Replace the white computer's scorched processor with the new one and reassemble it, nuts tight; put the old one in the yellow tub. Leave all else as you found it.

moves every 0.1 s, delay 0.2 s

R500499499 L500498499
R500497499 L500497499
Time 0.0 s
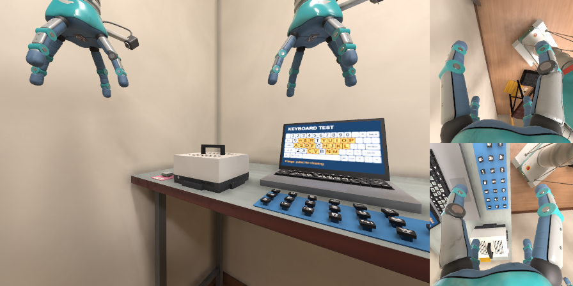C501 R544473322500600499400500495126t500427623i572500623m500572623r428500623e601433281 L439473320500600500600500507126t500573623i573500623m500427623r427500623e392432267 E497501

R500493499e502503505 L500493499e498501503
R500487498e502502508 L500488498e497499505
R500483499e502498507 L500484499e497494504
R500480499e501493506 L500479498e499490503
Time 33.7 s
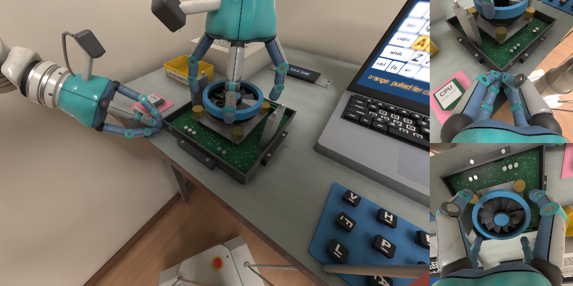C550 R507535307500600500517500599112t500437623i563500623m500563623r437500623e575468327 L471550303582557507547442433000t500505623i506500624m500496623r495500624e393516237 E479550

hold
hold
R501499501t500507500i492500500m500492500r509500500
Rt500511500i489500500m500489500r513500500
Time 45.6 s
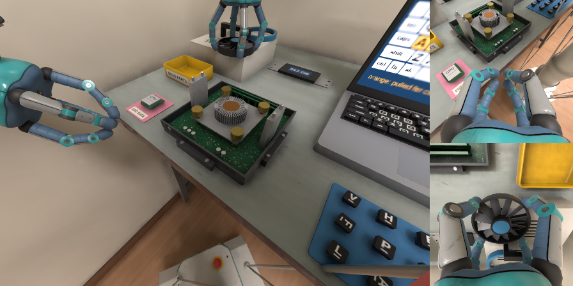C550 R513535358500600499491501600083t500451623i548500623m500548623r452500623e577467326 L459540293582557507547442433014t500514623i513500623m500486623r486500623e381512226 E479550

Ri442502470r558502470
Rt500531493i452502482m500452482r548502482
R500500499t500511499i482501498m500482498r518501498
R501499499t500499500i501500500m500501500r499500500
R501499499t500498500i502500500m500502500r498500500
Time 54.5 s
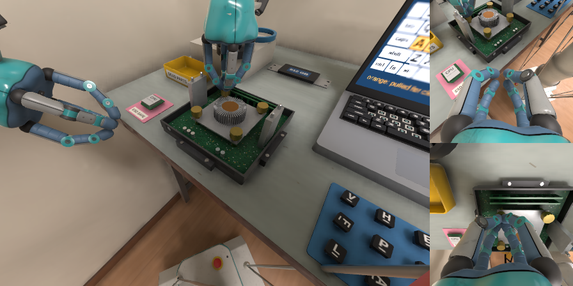C550 R506540322500600501520501402000t500494624i507500624m500506624r493500624e573461327 L459541293581558507547442433014t500514623i513500623m500486623r486500623e380511226 E479550

R500508499500441500500e500504500
R500508499500444500500e498501501
R500508499500465500500e498503500
R500508499499487500500
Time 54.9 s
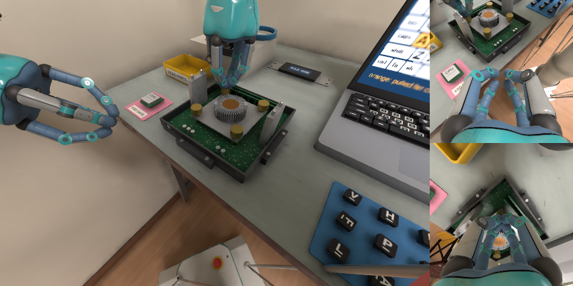C550 R506539322500600500588500453000t500494624i507500624m500506624r493500624e572459327 L459540293581558507547442433014t500514623i513500623m500486623r486500623e380511226 E479550

hold
hold
R500502499500500500500
R500497500500504500500m500493496
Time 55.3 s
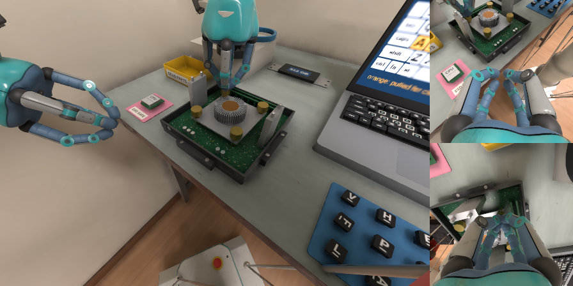C550 R506540322500600500598500482000t500494624i507500624m500506624r493500624e572459327 L459540293581558507547442433014t500514623i513500623m500486623r486500623e380511226 E479550

R500496500500525500500i493500496
R501497499500547500500m500493496
R501498499500557500500t500505497r507500496e501500500
R500498499500559500500
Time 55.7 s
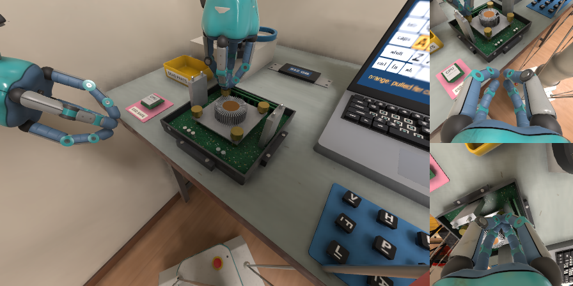C550 R506539322500600500591500458000t500494624i507500624m500507624r493500624e572459327 L459540293581558507547442433014t500514623i513500623m500486623r486500623e381511226 E479550

R500499500500560500500
R500499499500559500500e501501500
R501499499500559500500
R500499499500560500500t500504498
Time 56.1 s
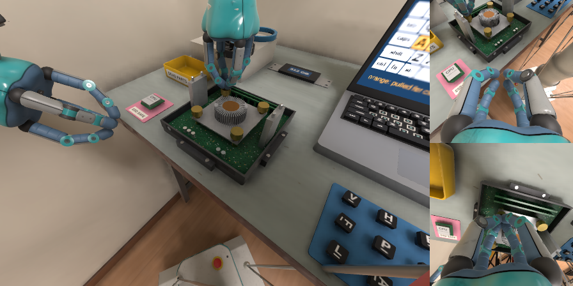C550 R506539322500600500524500403000t500493623i507500624m500507624r493500624e573459327 L459540293581558507547442433014t500514623i513500623m500486623r486500623e381511226 E479550

R500499499500560500500e501500501
R500499499500559501500m500494497
R500498499500559500500m500494496
R501499500499559500500
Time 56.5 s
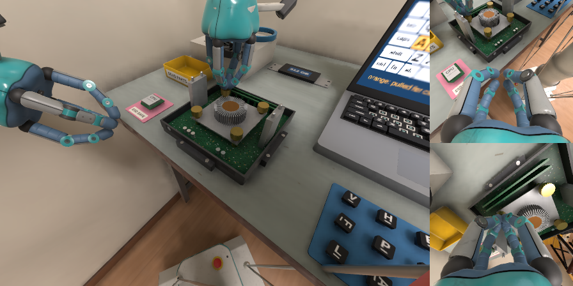C550 R506539322500600500439500421000t500493623i507500624m500507624r493500624e573460327 L459540293581558507547442433014t500514623i513500623m500486623r486500623e381511226 E479550

R501499500499560500500e501502500
R501499499500560500500i494500497r506500497
R500498499500559500500
R500499499500559500500m500494497
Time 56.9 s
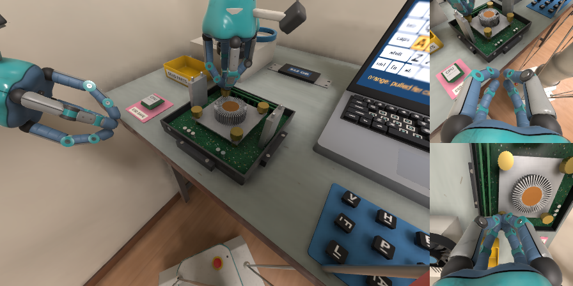C550 R506539322500600500400500498000t500493623i507500624m500507623r493500624e573461327 L459541293581558507547442433014t500514623i513500623m500486623r486500623e381511226 E479550

R501499500500560500500e500501500
R500499499500559500500
R500498499500559500500
R500499499500560501500
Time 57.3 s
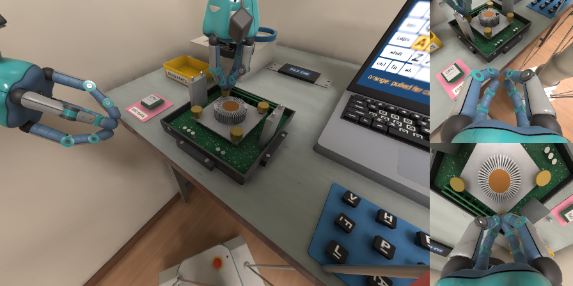C550 R506539322500600500436500577000t500493623i507500624m500507623r493500624e574462327 L459540293581558507547442433014t500514623i513500623m500486623r486500623e381511226 E479550

R501499499500560501500t500504497e503500500
R501499499499559500500
R500498499499559500500
R500500499500555500500t500504498
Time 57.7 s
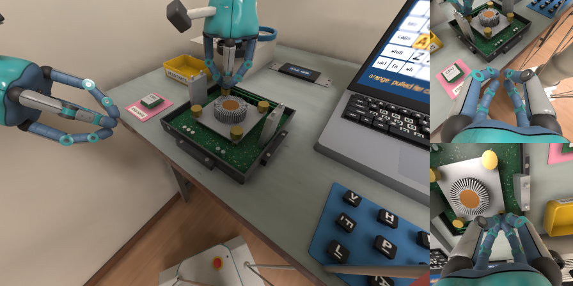C550 R506538322500600500520500598001t500493623i507500624m500507623r493500624e574462327 L459540293581558507547442433014t500514623i513500623m500486623r486500623e380511226 E479550

R501506499500535500500
R500510500500508500500
R500509500500477500500i495500497
R500509500500453500500r506500497e497500500
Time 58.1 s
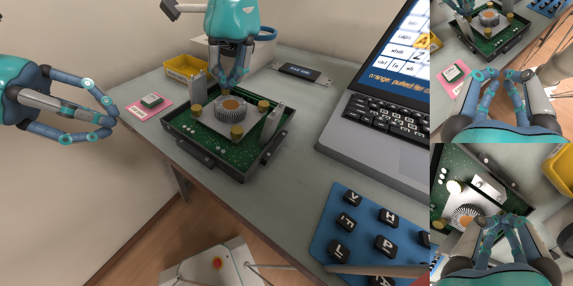C550 R506539322500600500574500567001t500493623i507500623m500507623r493500623e575464327 L459540293581558507547442433014t500514623i513500623m500486623r486500623e380511226 E479550

R500509499500442500500e495499500
R500508499500440500500i494500497e496501500
R500508499500439500500r507500497e496503500
R501508499500439499500t500505498i493500497m500493497e496503500
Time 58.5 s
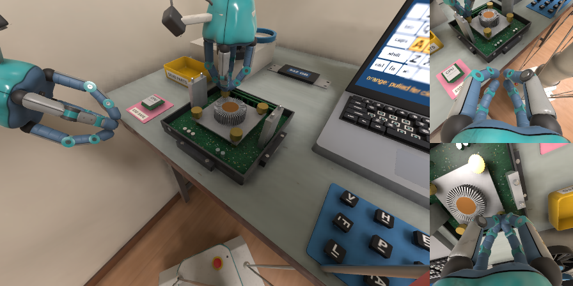C550 R506540322500600500515500599000t500493623i507500623m500507623r493500623e574464327 L459541293581558507547442433014t500514623i513500623m500486623r486500623e381512226 E479550

R501508499500439499500e497502501
R501509499500439500500r508500497e498501500
R501509499499439500500
R502509499500439499500i492500497m500492497
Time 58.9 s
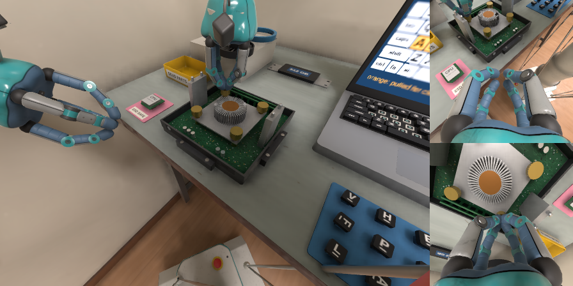C550 R506539323500600501432499574000t500493623i507500623m500507623r493500623e573461327 L459540293581558507547442433014t500514623i513500623m500486623r486500623e381511227 E479550

R502509499500440499500t500506498
R502509499500440499500r508500497
R502509499500439499500e497501501
R502509499500439499500e496499500
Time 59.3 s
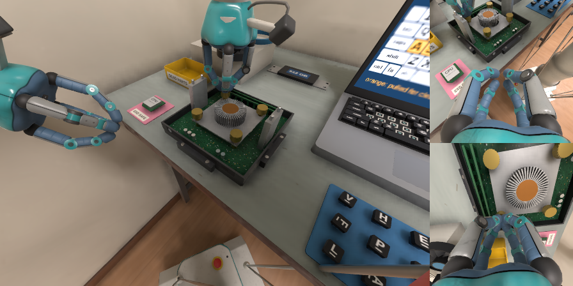C550 R505541322500600500400500494000t500493624i507500624m500507624r493500624e573462327 L459542293581558507547442433014t500514623i513500623m500486623r486500623e381512226 E479550

R502509500500439499500
R502510500500439500500
R502510500500439500500
R502510500500440499500r508500496
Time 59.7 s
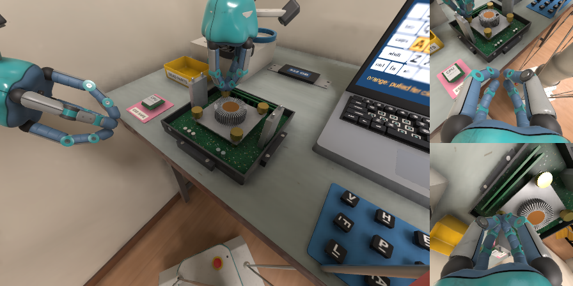C550 R505540322500600501443500418000t500494624i507500624m500507624r493500624e572460327 L459541293581558507547442433014t500514623i513500623m500486623r486500623e381511227 E479550

R502510501500440499500e497501501
R502510501500439499500e497500500
R501510501500439500500e498503501
R501510501500439500500e498504500
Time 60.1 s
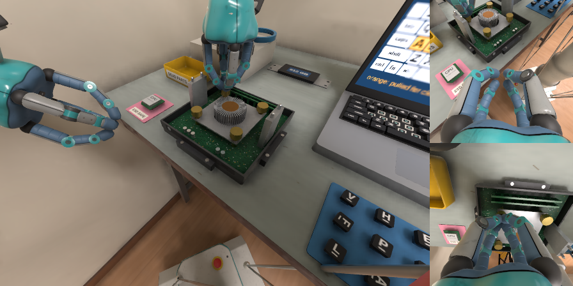C550 R505540322500600500528500404000t500494624i507500624m500507624r493500624e572459327 L459541293581558507547442433014t500514623i513500623m500486623r486500623e381511227 E479550

R501510501500439500500e498505501
R500510501501443500500e497505500
R500510501500464500500e498505501
Re498505500
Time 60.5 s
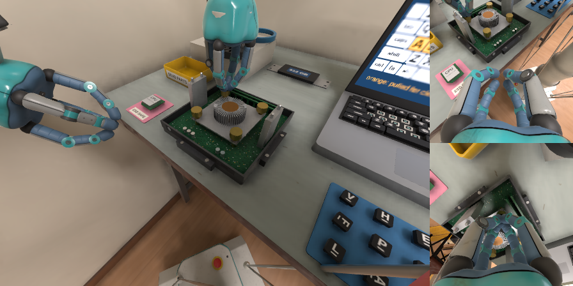C550 R506540322500600500592500462000t500494624i507500624m500507624r493500624e571458327 L459541293581558507547442433014t500514623i513500623m500486623r486500623e381512227 E479550

R500510501500497500500
hold
R500509501
R500503501
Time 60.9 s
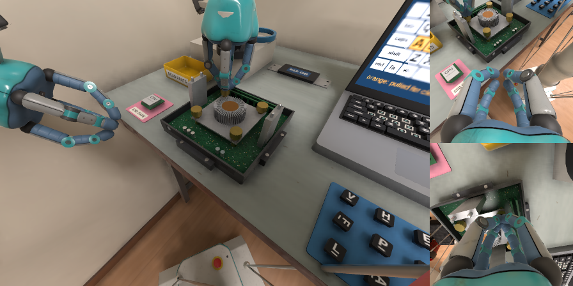C550 R506540322500600501598500482000t500494624i507500624m500507624r493500624e571457327 L459541293581558507547442433014t500514623i513500623m500486623r486500623e381512227 E479550

R500498501500503500500
R500497501500524500500
R500497499500547500500
R501498499500557500500i491500496
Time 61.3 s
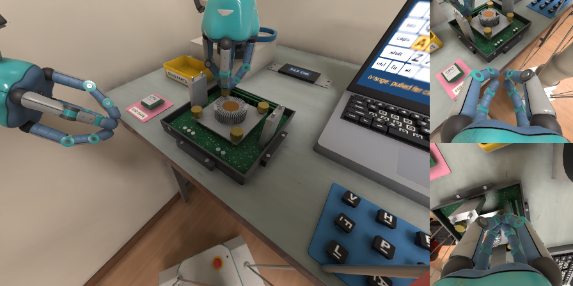C550 R506539322500600500597500475000t500494624i507500624m500507624r493500624e571457326 L459541293581558507547442433014t500514623i513500623m500486623r486500623e381511226 E479550

R501499499500559501500e502500500
R500499500500559501500
R500498499500559500500
R500499499499560500500e500501500
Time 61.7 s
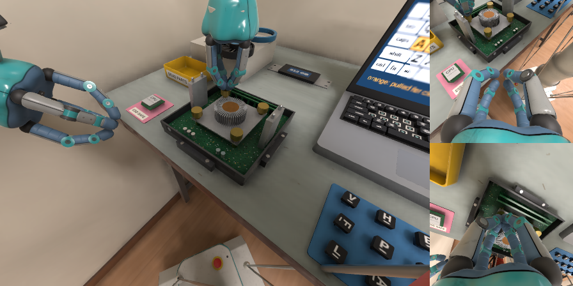C550 R506539322500600500545500411000t500493624i507500625m500507624r493500624e572458327 L459541293581558507547442433014t500514623i513500623m500486623r486500623e381512226 E479550

R500499499499560500500
R501499500500559500500
R501498499500559500500e501501500
R501499499500559500500
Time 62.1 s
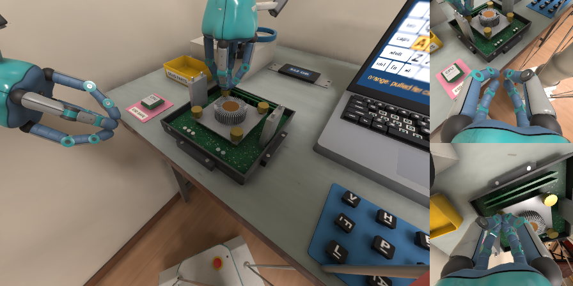C550 R506539322500600500458500409000t500493624i507500625m500507624r493500624e572458327 L459541293581558507547442433014t500514623i513500623m500486623r486500623e381511226 E479550

R500499499500559500500i492500496r508500496e499499500
R500499499499560500500t500505497
R500499499499560500500
R501499500500560500500
